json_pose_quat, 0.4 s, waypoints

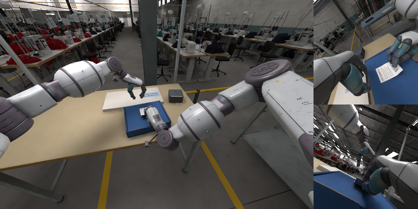R 714 -54 96, 77 20 -60, 60 6 80, 0, tips 22 49 152, 29 66 154, 6 65 153. L 844 -7 156, 0 0 -100, -17 98 0, 30, tips 21 -32 153, 30 -83 155, 6 -84 154. Base. Camera 221 -17 579, 76 -15 -63, -20 -98 0
{"right": {"position": [0.714, -0.054, 0.096], "rotation": [0.259, 0.579, 0.682, 0.364], "gripper": 0.000, "thumb": [0.022, 0.049, 0.152], "index": [0.029, 0.066, 0.154], "middle": [0.006, 0.065, 0.153]}, "left": {"position": [0.844, -0.007, 0.156], "rotation": [0.001, -0.088, 0.996, -0.002], "gripper": 0.030, "thumb": [0.021, -0.032, 0.153], "index": [0.030, -0.083, 0.155], "middle": [0.006, -0.084, 0.154]}, "base": [0.000, 0.000, 0.000]}

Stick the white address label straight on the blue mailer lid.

{"right": {"position": [0.715, -0.054, 0.096], "thumb": [0.022, 0.056, 0.150], "index": [0.029, 0.061, 0.152], "middle": [0.006, 0.063, 0.152]}, "left": {"position": [0.824, -0.023, 0.126], "rotation": [0.015, -0.087, 0.996, -0.014], "thumb": [0.022, -0.032, 0.153], "middle": [0.005, -0.083, 0.154]}}
